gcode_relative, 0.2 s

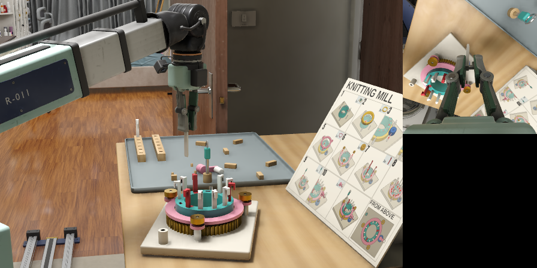R 679 15 179, -1 2 -100, 100 -6 -1, 12. Base. Camera -260 -863 479, 72 64 -24, 66 -75 -1

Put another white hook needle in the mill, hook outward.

G91 G1 X-15.0 Y-26.6 Z1.2 A0.1 B0.0 C8.4 S0.0
